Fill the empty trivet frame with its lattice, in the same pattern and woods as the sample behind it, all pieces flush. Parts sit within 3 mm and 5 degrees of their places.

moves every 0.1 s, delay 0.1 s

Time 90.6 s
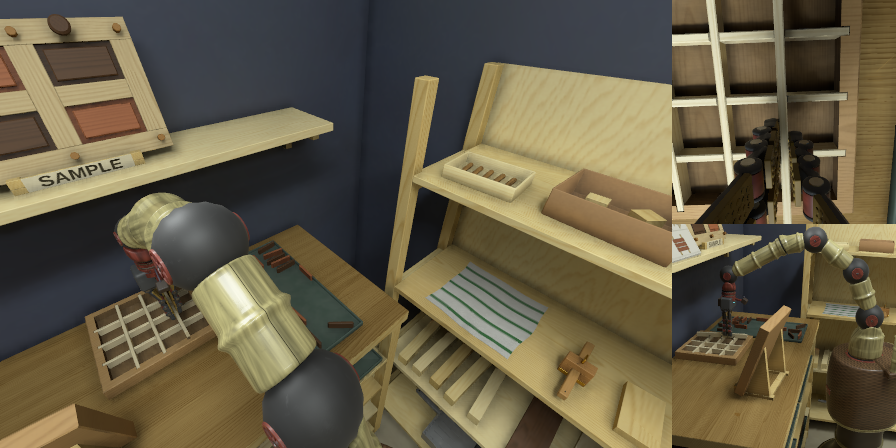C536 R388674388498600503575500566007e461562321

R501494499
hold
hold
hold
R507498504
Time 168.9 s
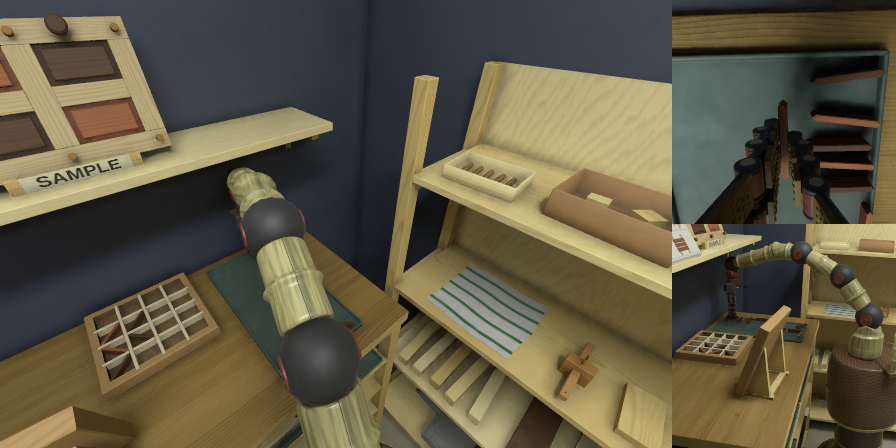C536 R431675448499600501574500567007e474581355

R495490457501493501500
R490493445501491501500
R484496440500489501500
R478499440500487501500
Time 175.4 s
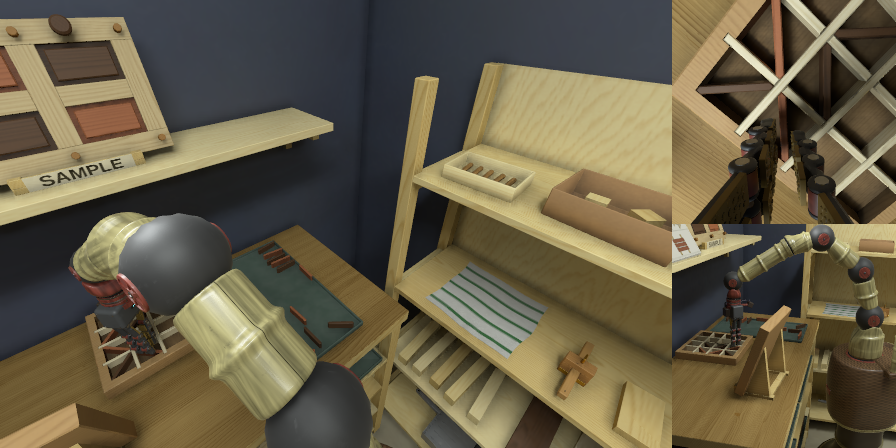C536 R382675363500600500508500600013e459559311

R547493506500509500500
R558495508500511500500
R565498508500513500500
R566498508500513500500
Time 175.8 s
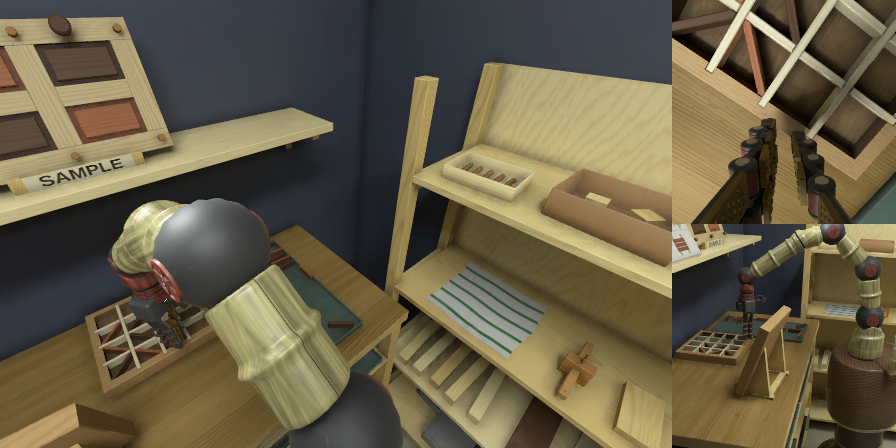C536 R403673366499600500523500597013e471552308

R566499508500513499500
R565499509500513499500
R565499509500513499500
R566498508500513498500
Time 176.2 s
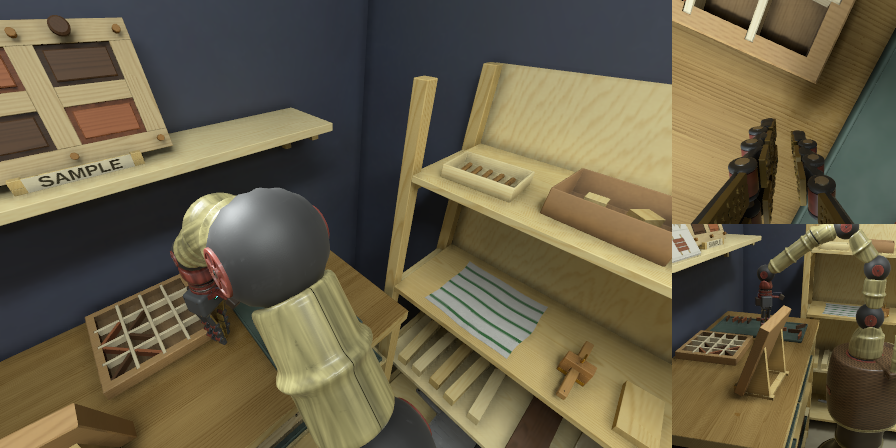C536 R434673370498600500544501590013e489546302

R567498508500513498500
R566499508500513499500
R565499508500513499500
R562499508500512498500
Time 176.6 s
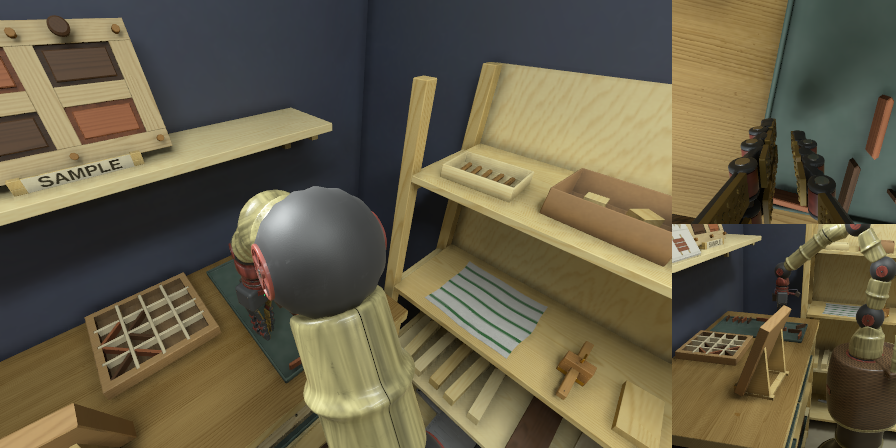C536 R461673373498600500560501580013e500543297

R556501507500511498500
R546504505500509498500
R534508503500507498500
R521509503501505499500
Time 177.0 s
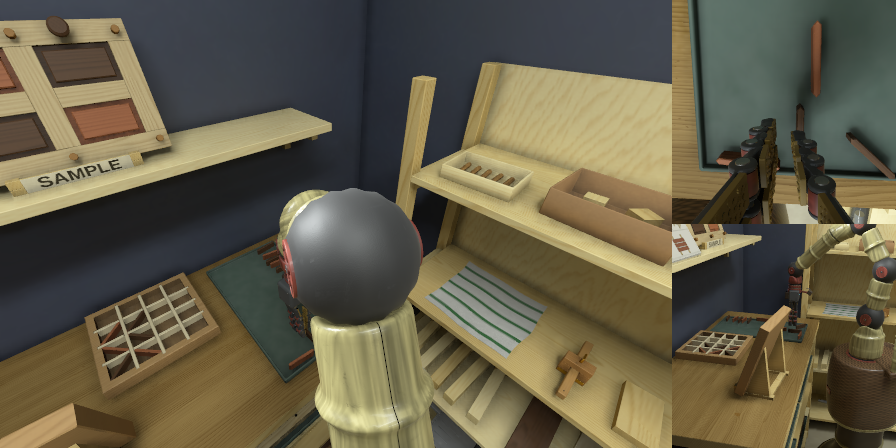C536 R480675376499600500570501571013e504543296

R511508502
R505504499
R501500499500500499500
R500498499
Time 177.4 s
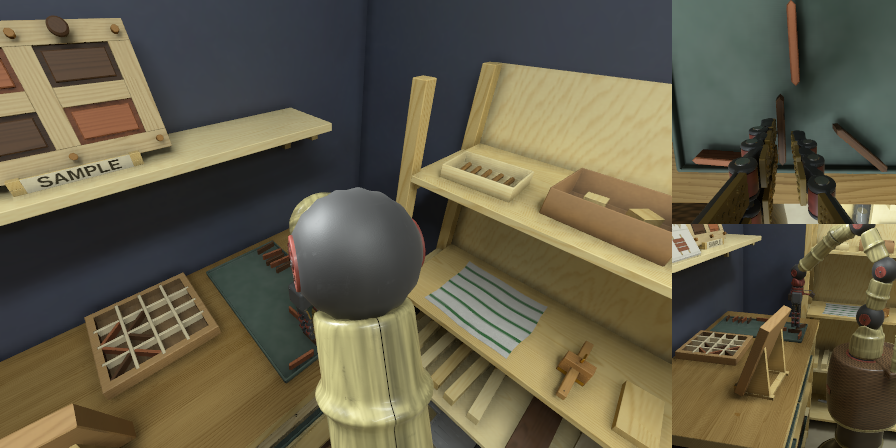C536 R484678376499600500573500569013e505544297

hold
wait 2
R500499498
hold
hold
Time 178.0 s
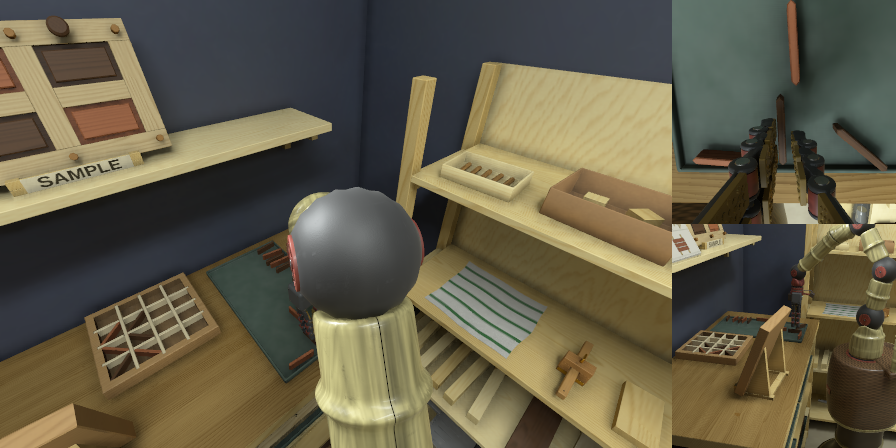C536 R484678376500600500573500569013e505544298

hold
R499502498500500500507
R498506498
R499508498
R500507499
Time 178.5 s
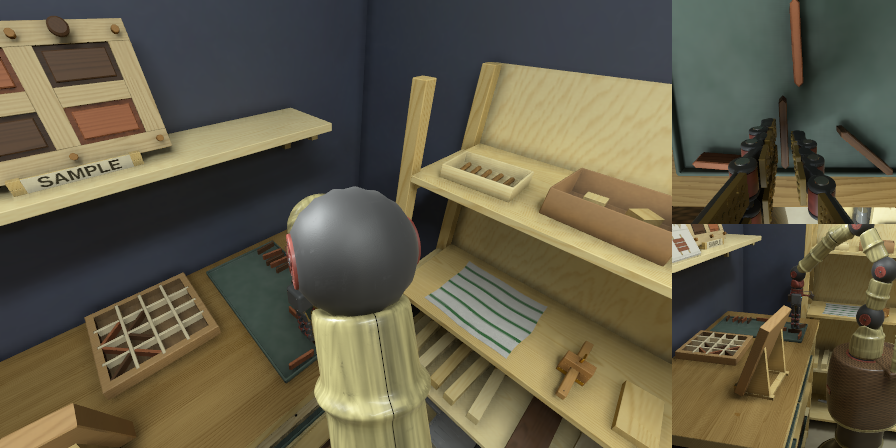C536 R483680376500600500573500569013e504544299

R500506499
R500505499
R501503499
hold
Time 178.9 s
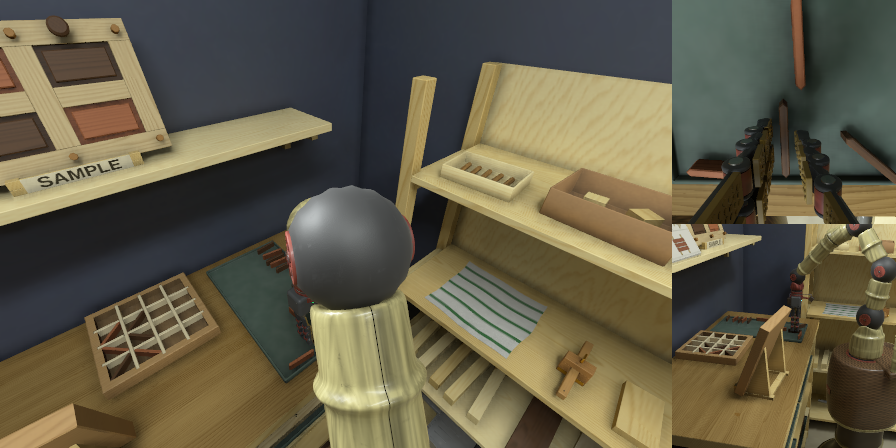C536 R483684376500600500573500569020e504545301

hold
R500498498
hold
hold
R500498499500501500480
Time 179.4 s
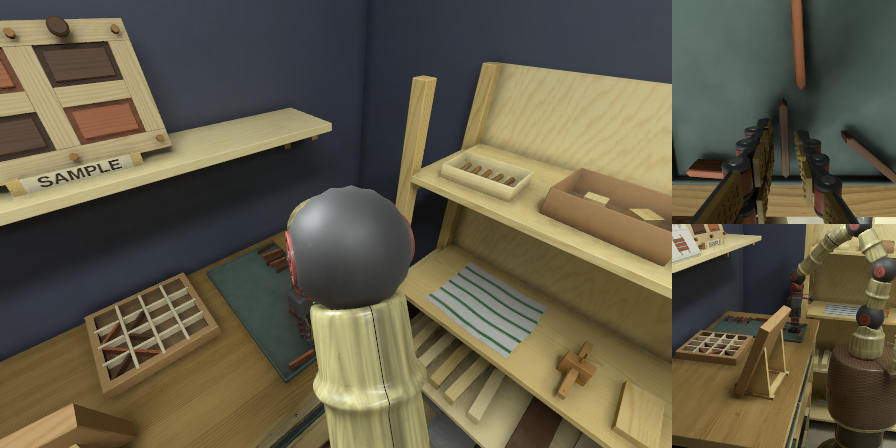C536 R483684376500600500573500569020e504545301

hold
hold
hold
hold
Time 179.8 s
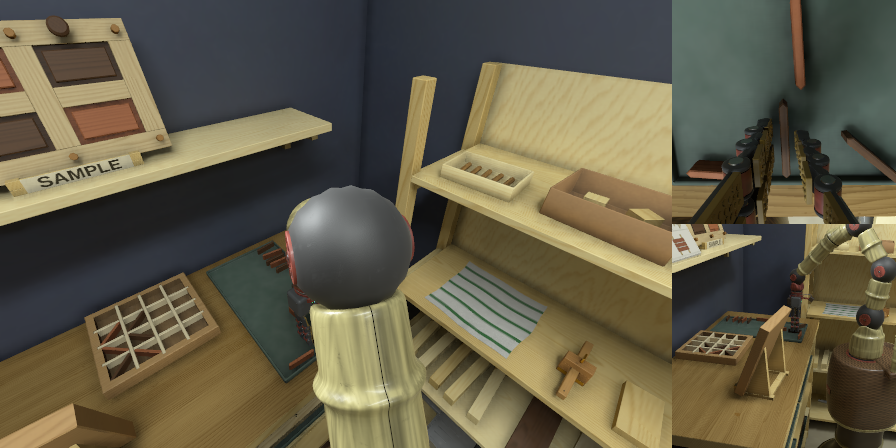C536 R483683376500600500573500568016e503545301

hold
hold
hold
hold
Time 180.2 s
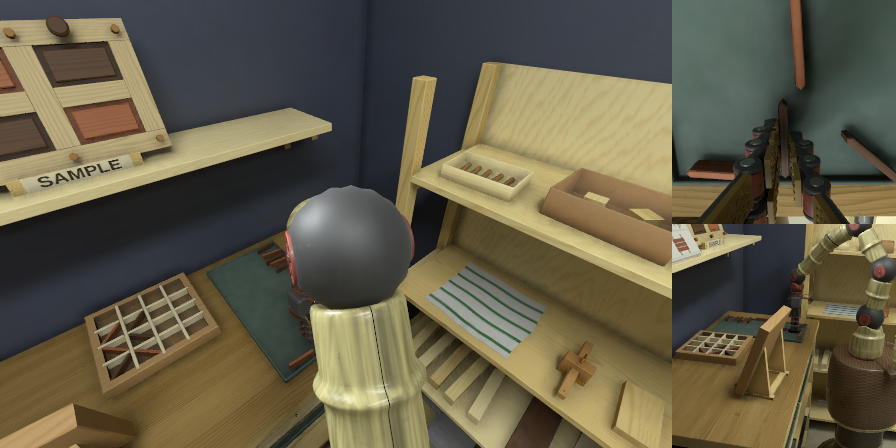C536 R483683376500600500573500568007e503545301

hold
R501495499
R501488499
R500482499
R500480499
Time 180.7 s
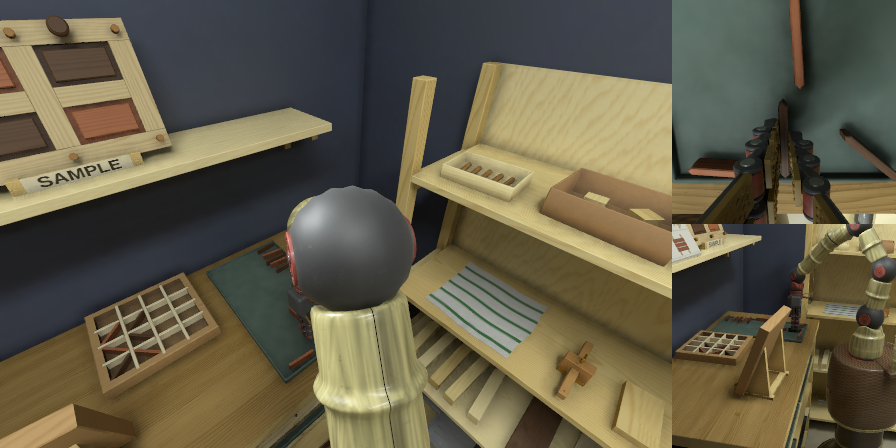C536 R483681376500600500573500568007e504544298

R497481499500499500500
R491484501501498501500
R478488503501496501500
R462491506501493501500
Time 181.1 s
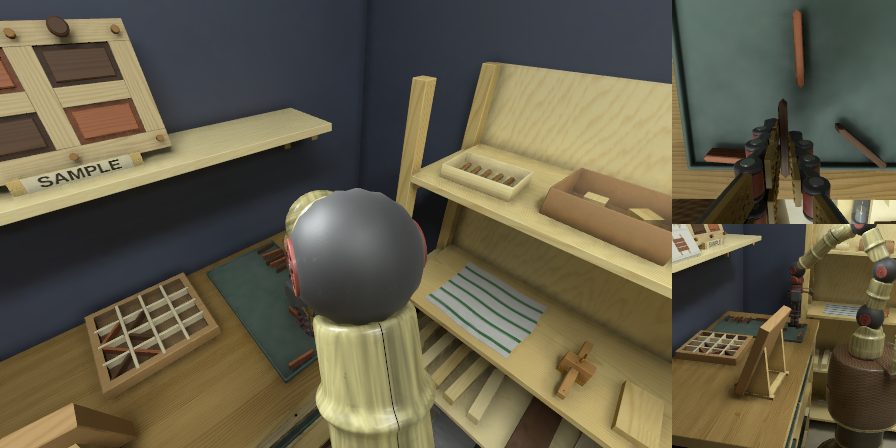C536 R481674377499600501572500569007e504543296

R448494509501490501500
R438497510501488502500
R433499510501487503500
R432499511501487503500
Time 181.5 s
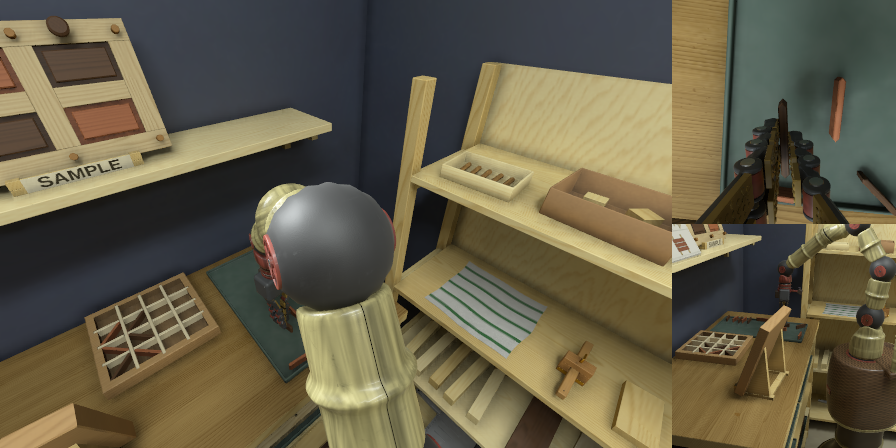C536 R461672380499600502562499578007e498544301

R433498511501487503500
R433498511501487503500
R432499511501487503500
R432499511501487503500
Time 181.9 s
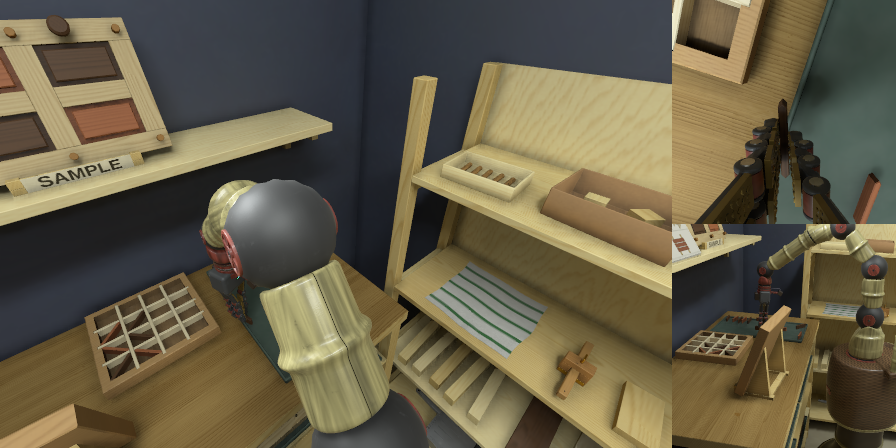C536 R432672385497600502546500589007e486549310

R432499511501487503500
R432498511501487503500
R433499511501487503500
R436499511501488503500
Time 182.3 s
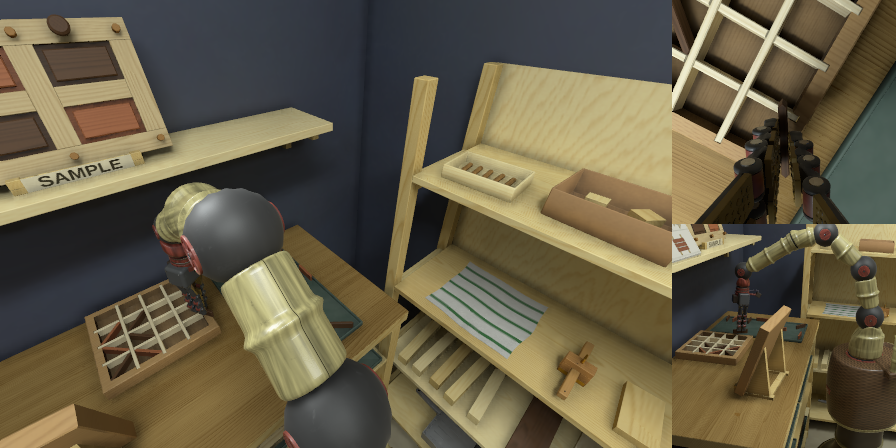C536 R402672390494600502528500596007e470557319

R443499509501489503500
R452499508501491503500
R465500506501493503500
R477502504500495503500
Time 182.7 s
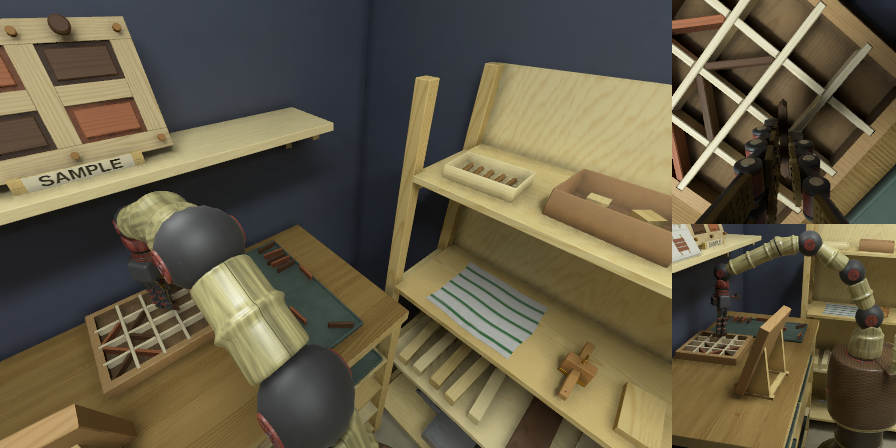C536 R378672394491600501512500599007e457567326

R488501502
R496500501500499501500
hold
hold
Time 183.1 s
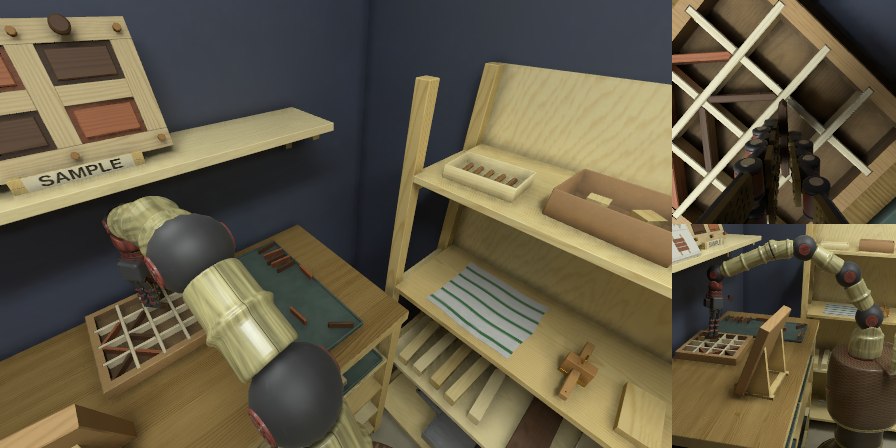C536 R371673395489599500507500600007e453571328

hold
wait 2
R502498500
hold
hold
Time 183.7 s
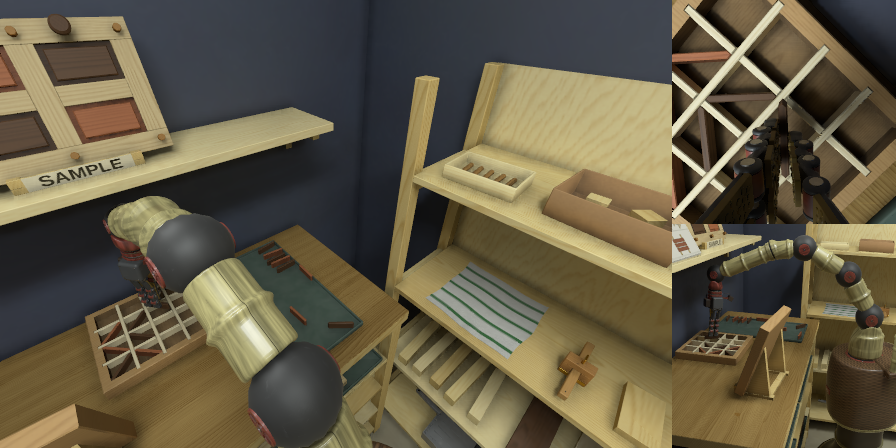C536 R371673396489599501507500600007e453571328

hold
R501500499
R502502499
R503503499
R503503499501500501500
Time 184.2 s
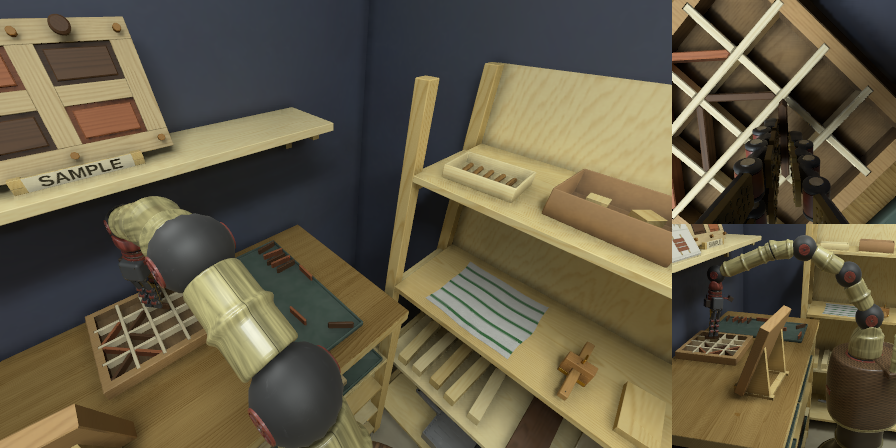C536 R371674396489599500507500600007e453571328

R503503499
R504501499
R503500499500500499500
R502501500500500496500
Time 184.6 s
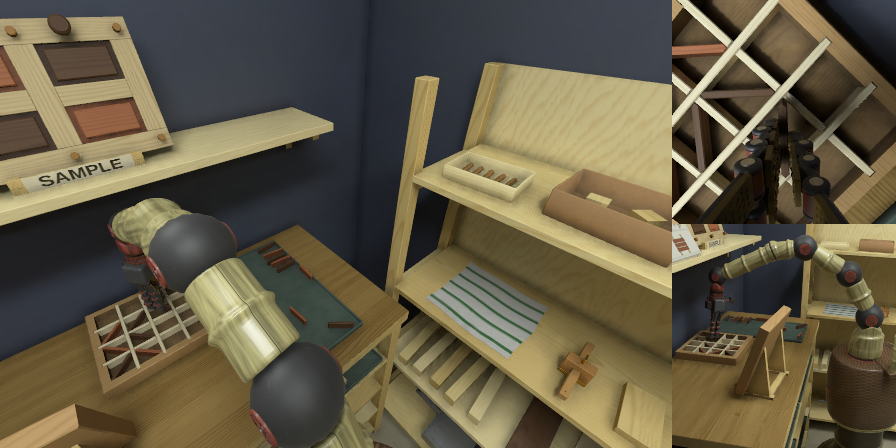C536 R372676396488599501507500600007e454571328

R500502500499500493500
R500504500499500493500
R500505499500500494500
R500504499
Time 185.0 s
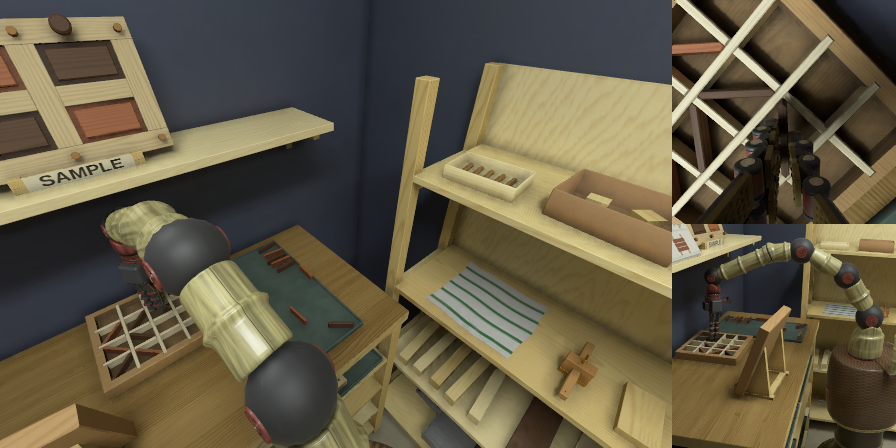C536 R372678396497600500508500600007e449575330

R500503499500499498500
R501503499
R501503500500500500500
R501503500
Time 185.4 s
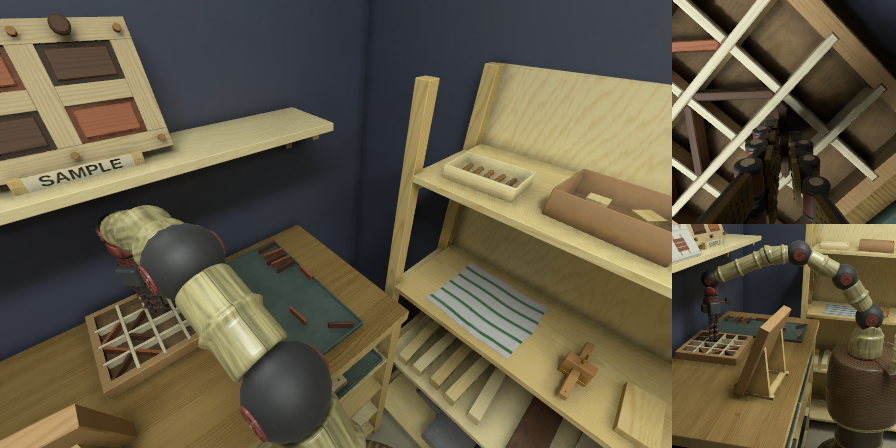C536 R371679396500600500507500600007e447577330

R501502499
R501501499
hold
hold
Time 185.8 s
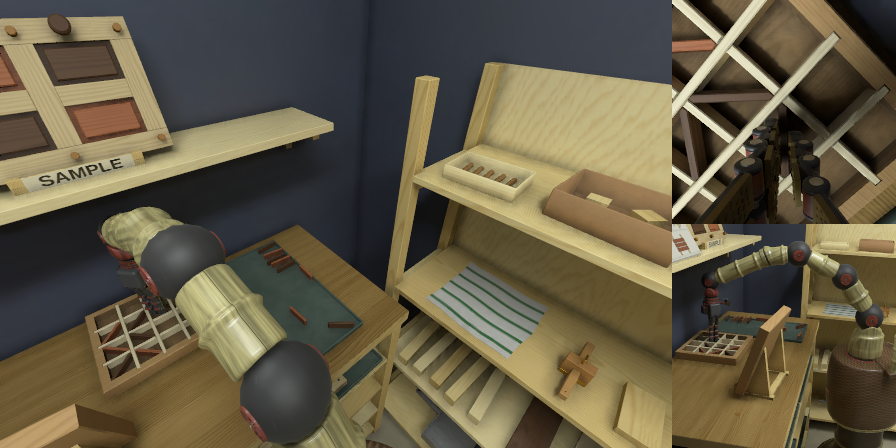C536 R371681396500600500507500600007e447577330

R501499499500500500510
R501499499500500500506
hold
hold
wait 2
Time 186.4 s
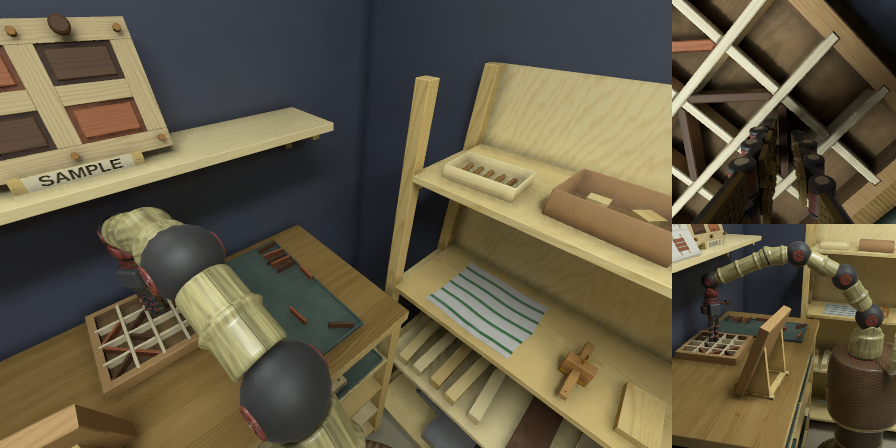C536 R371681396500600500507500600016e447577330

R501497499
R501490499
R503483499
R508480498500502500500
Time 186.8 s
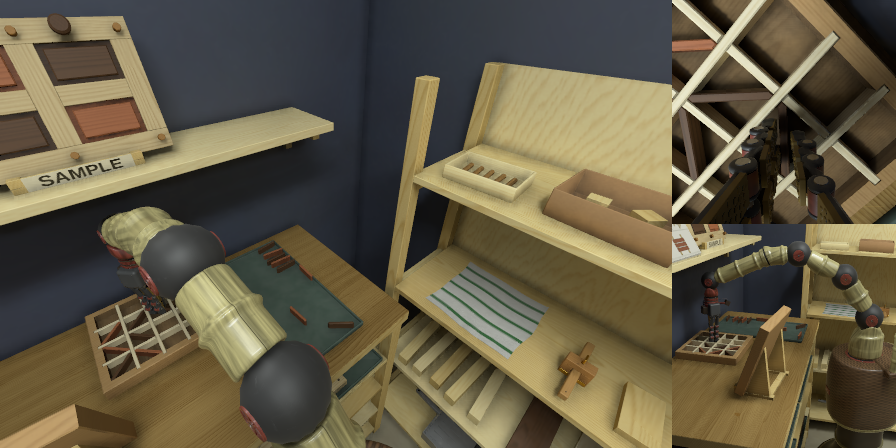C536 R372680396500600500507500600012e448577330

R519484498500504500500
R536490498500507500500
R551492499500510500500
R563494499500512500500
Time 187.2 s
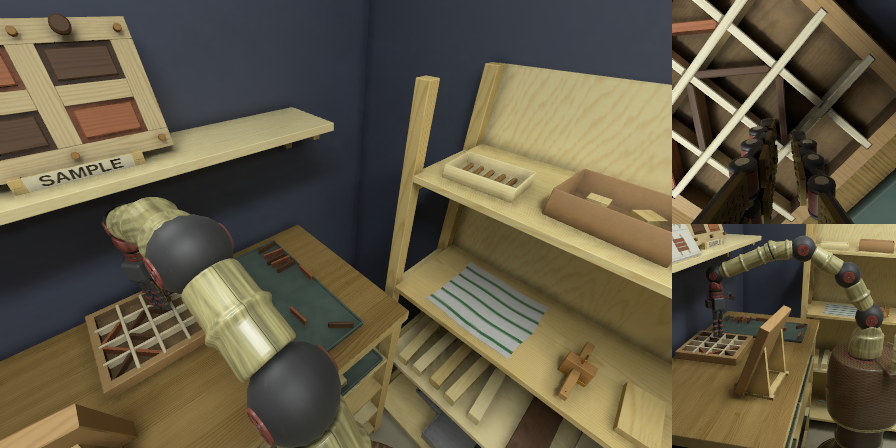C536 R380674395500600500513500599013e454570328

R569497498500513500500
R571499498500514499500
R571498498500514499500
R570498498500514499500
